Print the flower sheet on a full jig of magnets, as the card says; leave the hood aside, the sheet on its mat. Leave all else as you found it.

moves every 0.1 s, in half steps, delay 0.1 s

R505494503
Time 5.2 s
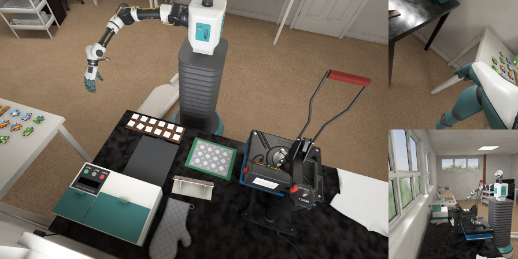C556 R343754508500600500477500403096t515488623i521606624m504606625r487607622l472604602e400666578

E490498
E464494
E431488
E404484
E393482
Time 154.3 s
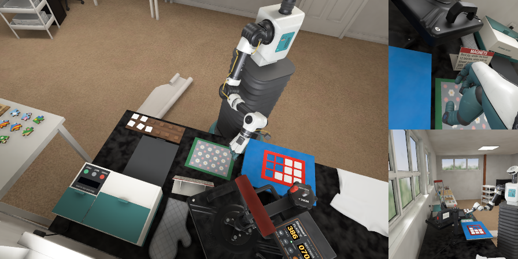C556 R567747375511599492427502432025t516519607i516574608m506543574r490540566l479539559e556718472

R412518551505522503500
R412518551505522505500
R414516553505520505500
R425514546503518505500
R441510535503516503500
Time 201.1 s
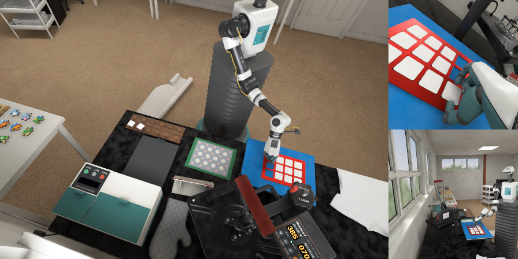C556 R619755375507600495472497404024t516519606i516574608m506545564r490541558l478541552e590711475

Rt500498501
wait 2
R500490502
R497478505500502498500t501498501
R474458511501514494500t501500500i500501500m500500502r500500502l500500501
R443446521500526490500t500501499m500499505r500498503l501498503
R418454527500532490500m500500506r500499505l501497503
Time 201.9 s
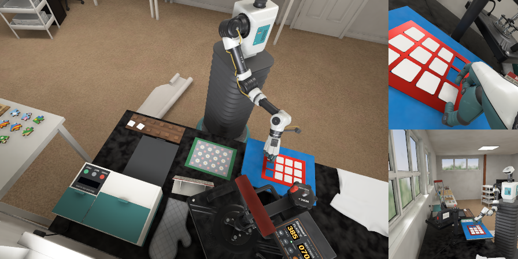C556 R616750377510599495466499406027t517517607i516575608m506544565r490541559l478541553e588713477

R402474532503532491500i500500499m500500506r500500504l501498503
R394488533503530495500t500501500m500500505r500501503l500500502
R392496534503528495500r499501503l500500502
R395502535503526495500r499500502l500500502
R397504537504524497500r500500502
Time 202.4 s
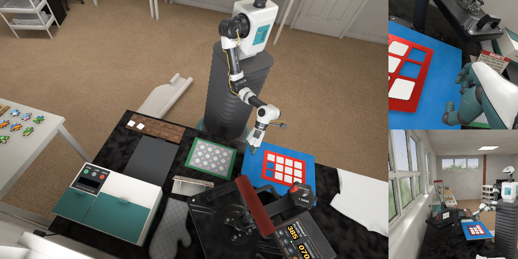C556 R593745384515599493444503417025t517519606i516575607m506544573r490541564l479539557e576719481

R395506539504524499500m500500501l500500502
R397506539502524500500r500500501
R398508541502524500500
R398510541504524499500
R400510541504524499500
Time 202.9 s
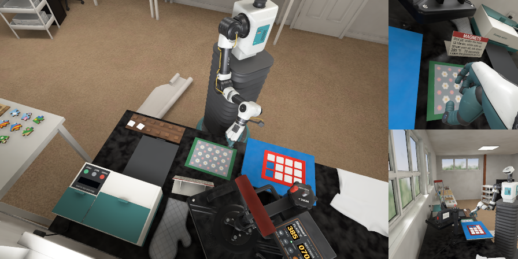C556 R563748394515599492426506433025t517519607i516575607m506544574r490540566l479539559e548724488

R402510540504524501500
R402510542504524501500
R400510544505526503500
R402510544505526503500
R402510544505526505500
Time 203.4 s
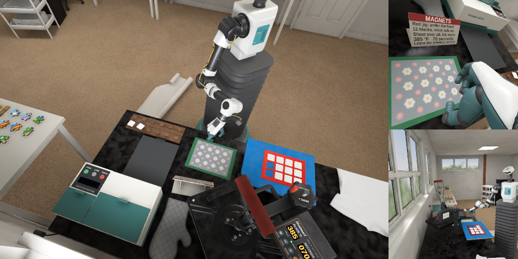C556 R537752405513599492413507451025t517519607i516575607m506544574r490540566l479539559e518718494

R403510546505526505500
R405510546505528507500
R405510546506530509500
R409508545506528509500
R426506538505524507500
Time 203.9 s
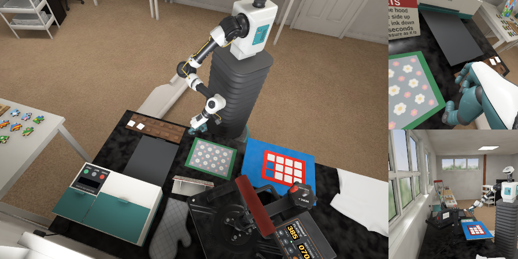C556 R511755417506600494404504474025t517519607i516575607m506544574r490540566l479539559e490696496

R446504528505518507500
R474500513503510504500
R492498503502504502500
hold
hold
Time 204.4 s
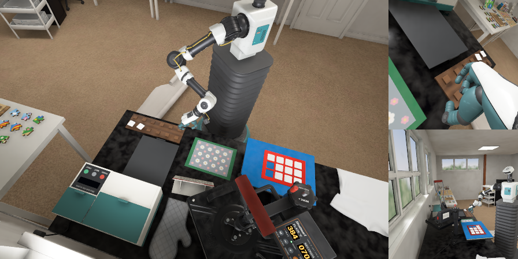C556 R501756422502600497401501485025t517519607i516575607m506544574r490540566l479539559e484685493

hold
hold
R504498499
R504500497
hold
hold
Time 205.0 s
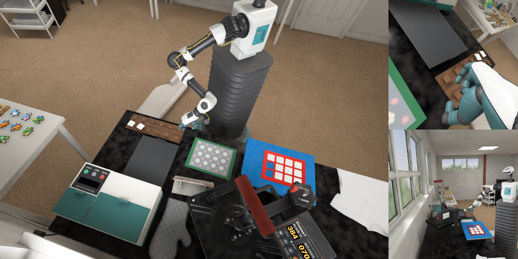C556 R501756422502600497401501485025t517519607i516575607m506544574r490540566l479539559e485687494

hold
B501499500
B507496496
B518490490
B529483485
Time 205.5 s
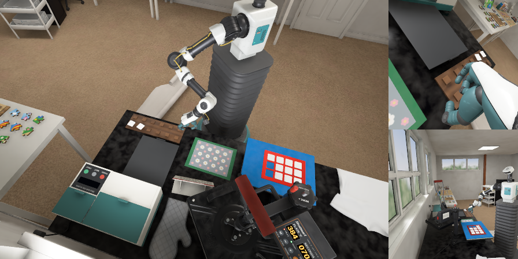C556 R500756420501600496401501486025t517519607i516575607m506544574r490540566l479539559e484687491

R504502489 B535480483
B535480483
B529483485
B518490491
hold
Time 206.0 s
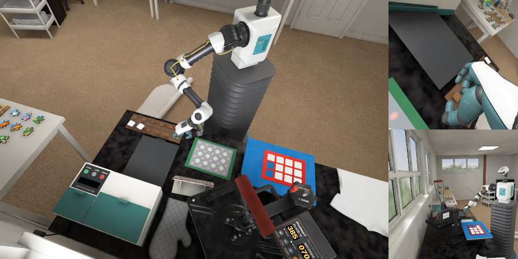C556 R492757404501600498400501492025t517519607i516575607m506544574r490540566l479539559e481687479

hold
hold
hold
hold
hold
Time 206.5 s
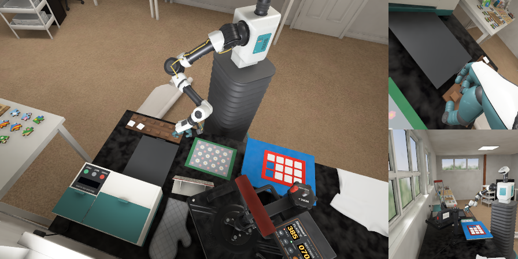C556 R493756407501600497400501491025t517519607i516575607m506544574r490540566l479539559e481687479

hold
hold
hold
hold
R483504506503506503500t499498500i499502500
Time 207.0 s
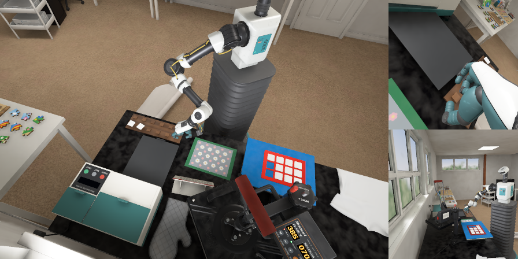C556 R493756406501600497400501491025t517519607i516575607m506544574r490540566l479539559e481687479

R462510512508512506500
R437516520510520508500i500501500
R419518529513524509500
R409518533513528511500
R408516538513528511500
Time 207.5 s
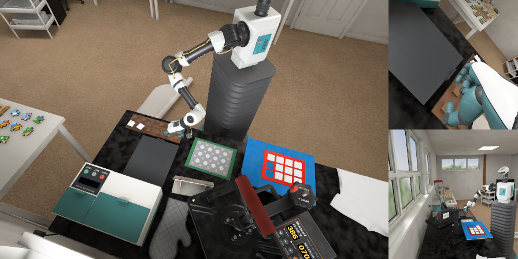C556 R475761412495600506401494509027t516517607i516576607m506544574r490540566l479539559e478680476

R409512539513528511500
R409510541511526510500
R410508545508526508500
R409508550506526509500
R409508550502524508500
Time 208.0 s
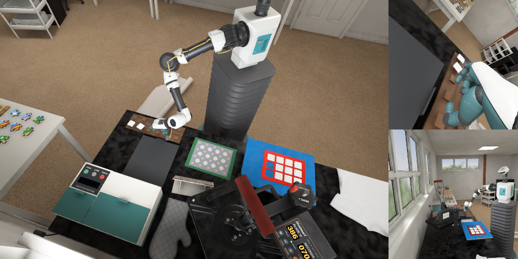C556 R451765424490598517406485532027t516517607i516576607m506544574r490540566l479539559e475673474

R409510550499522504500
R410510552494522500500
R414512553486522495500
R423514546480520493500
R439514538477518489500
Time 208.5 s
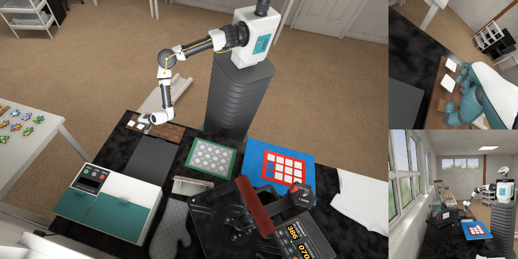C556 R428770436494599510414490550027t516517607i516576607m506544574r490540566l479539559e473665473

R465512523481512490500
R486508510488506495500
R501504504493502498500
R504498501
R504494501500500500500
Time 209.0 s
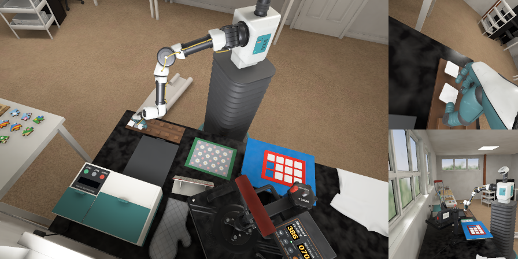C556 R423773439500600500417500556027t516517607i516576607m506544574r490540566l479539559e473665475

hold
hold
R505502503
R505510503
R505512503
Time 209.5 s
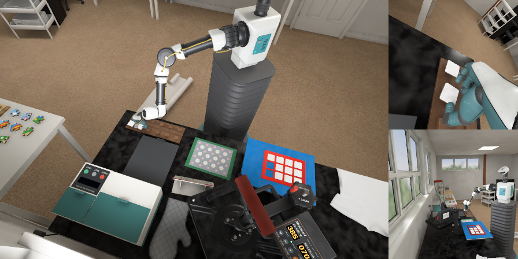C556 R423775439500600500417500556027t516517607i516576607m506544574r490540566l479539559e473668477

R504508501
R504504501
R504500501
R504498501
hold
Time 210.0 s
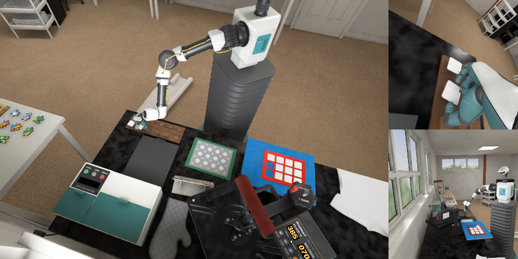C556 R424777439500600500417500556027t516517607i516576607m506544574r490540566l479539559e474673479

hold
Rt501505500i501495500
hold
Ri501495500
Rt500499500i500498500
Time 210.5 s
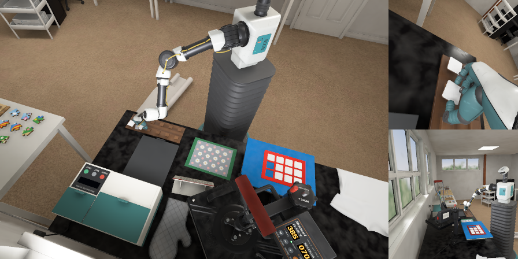C556 R424777439500600500417500556022t517520607i517572608m506544574r490540566l479539559e474673479

Rt500499499m500500499r500500499
Rt500502499i500497499m500500497r500500497l501501498
hold
Rt500504499i500496499m500500497r500500497l501500497
Rm500500497r500500497l500500498
Rm500500497l500500498
Ri501495499m500500497r500500497l500500498
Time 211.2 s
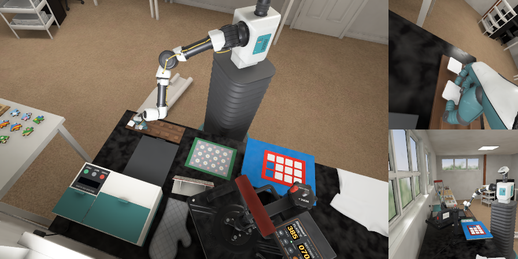C556 R424777439500600500417500556021t517521606i517572607m506544570r490540562l479539556e474673479

Rt500503499m500500497l501501498
R502490501
R502482500m500500497r500501498l500501498
R516472483502496501500
R545462456510486506500
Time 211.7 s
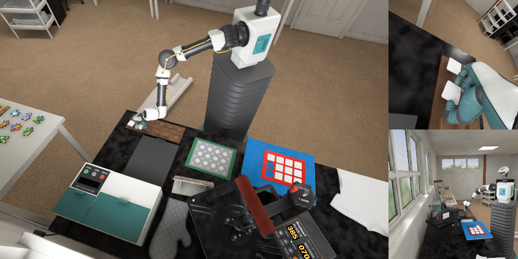C556 R424776439500600500417500556021t517521607i517571608m507544565r490541559l479540553e473669477

R568458433514476507500m500501499r500501499l500501499
R580458424514472507500
R584462425512472505500
R588466430509470504500
R591468436507470502500
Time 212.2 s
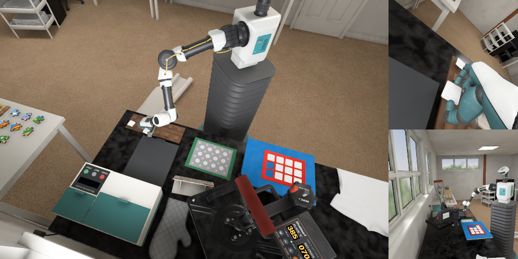C556 R441767422494599510407490536022t517521607i517571608m506545564r490542557l478541552e475671472

R594472439504470501500
R599476442502470500500
R601478443501470498500
R598480448499470496500
R601482450499470496500
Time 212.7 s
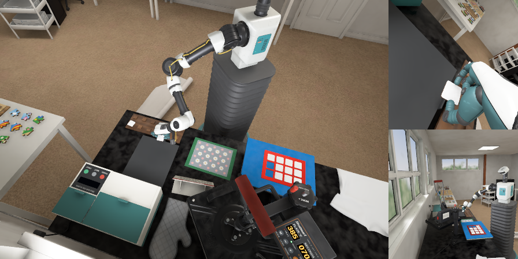C556 R465761407491599511401490510022t517521607i517571608m506545564r490542557l478542552e483688474

R604482453499470496500
R604482455497472497500
R604482455497472495500
R605482457497472495500
R605482457497472495500
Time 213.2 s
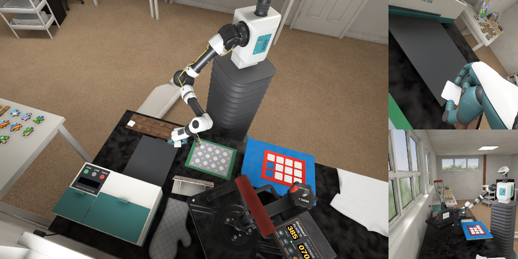C556 R489757396492599508401493487022t517521607i517571608m506545564r490542557l478542552e496704474

R605482459497472495500
R605482459499474496500
R606482461499474496500
R606482461497474497500
R606482461497472497500
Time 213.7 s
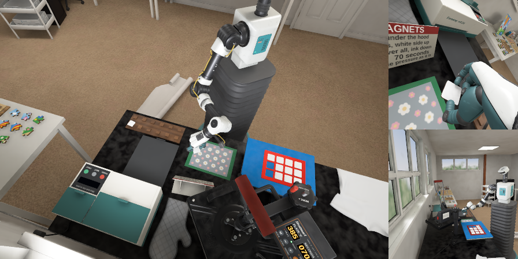C556 R516753384495600505407497463022t517521607i517571608m506545564r490542557l478542552e521719469

R606482463499472496500
R605484465499474496500
R605484465497474497500
R607484465497474497500
R605484465499474496500
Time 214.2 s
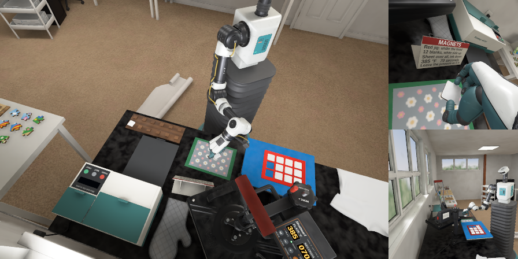C556 R546749373497600502420499440022t517521607i517571608m506545564r490542557l478542552e551723462

R605484465499474496500
R607486465498474499500
R609488466498472499500
R610492468500472498500
R606496469500472498500
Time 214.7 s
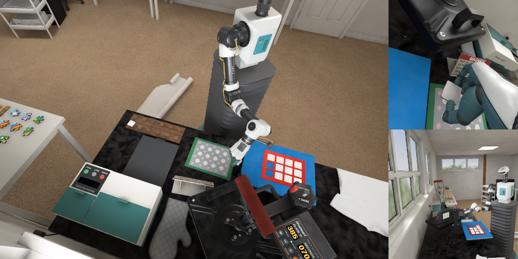C556 R571746365498600501435500424022t517521607i517571608m506545564r490542557l478542552e568719458

R608500469498472499500
R608502469498472499500
R606508469500470498500
R606516469500468498500
R589522476498472499500
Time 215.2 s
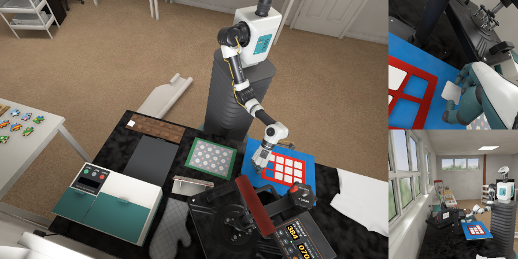C556 R601748355499600501459500409022t517521607i517571608m506545564r490542557l478542552e586709451

R561520487498482499500
R532514494500490498500
hold
hold
hold
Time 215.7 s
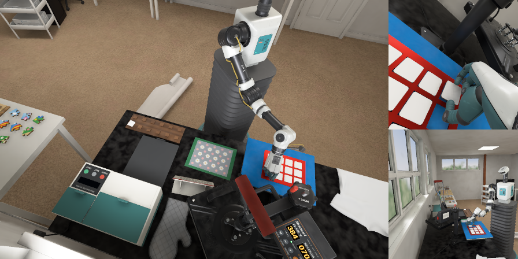C556 R612752352500600500470500405022t517521607i517571608m506545564r490542557l478542552e589706449

hold
hold
R501496504
hold
hold
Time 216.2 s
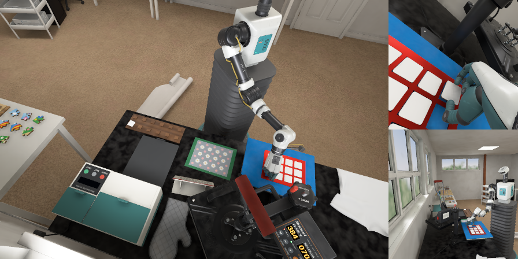C556 R612752352500600500470500405022t517521607i517571608m506545564r490542557l478542552e589706450

hold
R497502505503500495500
R496508507504500491500
R495510505
R499506502501500498500
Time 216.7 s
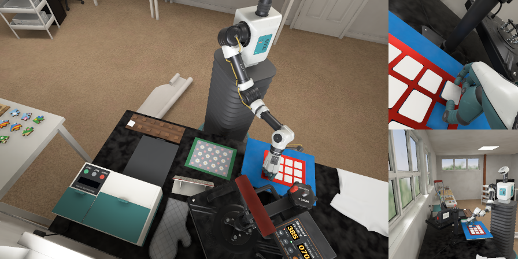C556 R612754352504600502470503405022t517521607i517571608m506545564r490542557l478542552e588707450

R502502500
R504498499500500498500
R502500500493500496500
R500502502488500495500t499502499i500496498
R499500504489500497500t500501500i500499500
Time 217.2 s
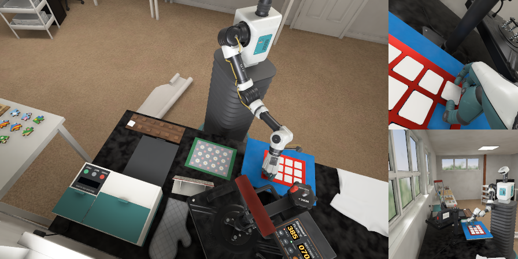C556 R612755352507600499470501405022t517521607i517571608m506545564r490542557l478542552e587709451

Rt500499500i500501500
Rt500497500i500503500
hold
Rt500499500m500499504r500498503l500498502
Rm500500506r500497503l500498503
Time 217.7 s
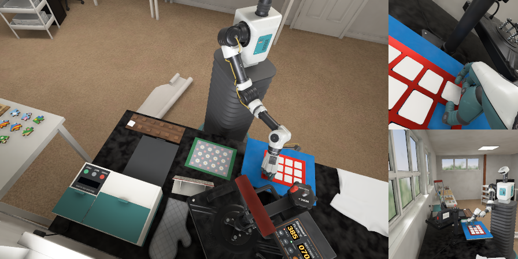C556 R612755352507600496470499405026t517519607i517574608m506545565r490541558l478541552e586709452

Rm500499505r500498503l501498503
Rm500499504r500500502l501499502
Rm500499504r500500502l501499502
Rr500500502
Rm500500502r500500502l500500502
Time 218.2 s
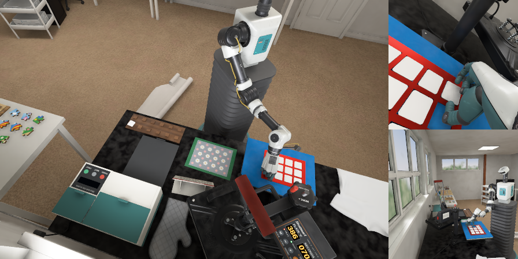C556 R612755352507600496470499405025t517519607i517574608m506543573r491539563l479538556e586709452

Rt500505500i500495500m500500502r500501504l500501503
hold
Ri500495500
Rt499499499i500499499
Rt500501499i501496498m500500498r499500498l500500499
Rt500502499m500500497r500500497l500500497
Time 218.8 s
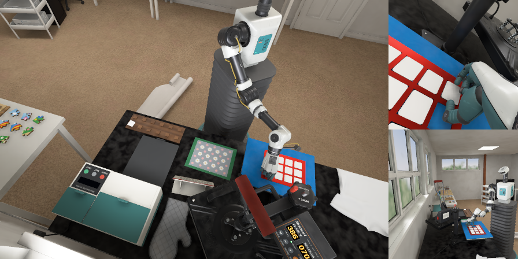C556 R612755352507600496470499405021t516521607i517571608m506543575r491540566l479539559e586709452

Rt501504499i501496499m500500497r500500497
Ri500495499m500500497r500500497l501500498
Rm500500497r500500497l501501498
Rm500500497r500500497l501501498
Ri501495498m500500497r500500497l500500498
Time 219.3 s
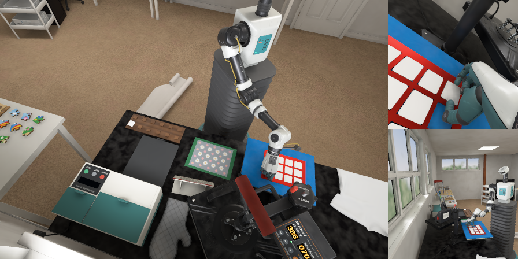C556 R612755352507600496470499405021t517521607i517571608m506543569r490540561l479540555e586709452

Rt499504499m500500497r500501498l500500498
R502490501504500507500
R504484501508500515500m500501498r499501499l500501499
R504478501505500513500
R503478503m500501498r500501499l500501499
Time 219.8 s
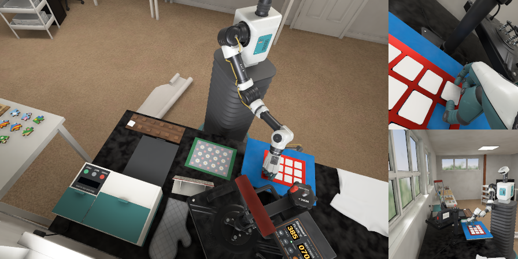C556 R612753352501600500470500405021t517521607i517571608m507544566r490541559l479541553e588707450

R501482504
hold
R500496502
R500500502
R500500502
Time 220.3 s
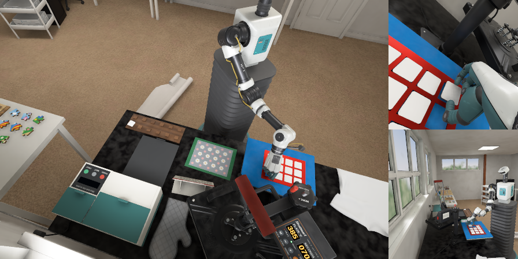C556 R612751352500600500470500405022t517521607i517571608m507545564r490542558l478541552e589707450

hold
hold
R500504502505502495500
R499510502510502489500
R499510502508502490500
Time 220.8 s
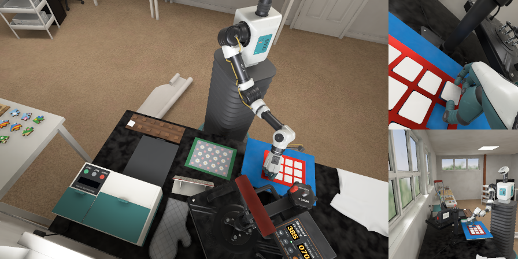C556 R612753352503600503469504405022t517521607i517571608m507545564r490542558l478541552e588706449

R499506502
R502502501
hold
R502498501493500498500
R500500502488500495500t500503499i500496499
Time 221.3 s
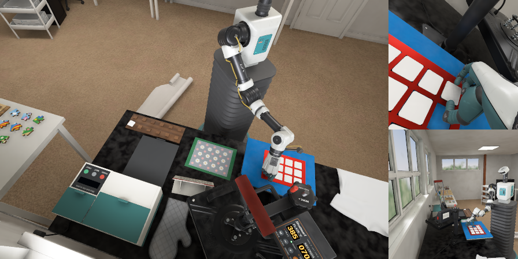C556 R612754352506600503469505405022t516521607i517571608m507545564r490542558l478541552e587707449

R501502504490500494500t500501500i500499500
Rt500499500i500501500
Rt500497500i500503500
Rt500497500
R500496502i500503500m500500501r500500501l500500501
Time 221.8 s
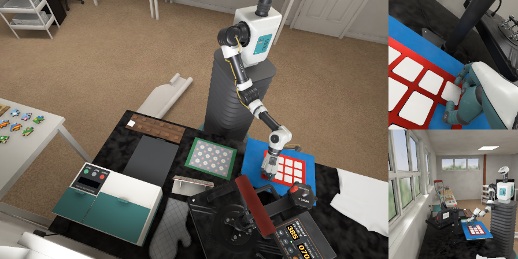C556 R612755352509600499469502405025t516519607i517573608m507545564r490542558l478541552e587708451

hold
hold
Rt500501500m500499503r500500502l500500501
hold
Rr500499502
Rl500499501
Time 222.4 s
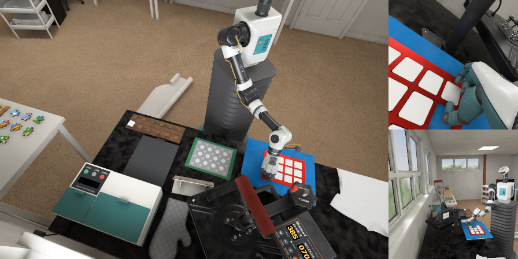C556 R612755352509600499469502405025t516519607i517575608m506543568r490541561l478541554e586708451

R500492502t500498500i500502500
R500484502
R482474509500506502500m500500502r500500501l501500501
R447466520503516503500m500500504r500500502l501499503
R414466528505526503500m500500505
R401470531507528502500m500500504r500500502l500499503
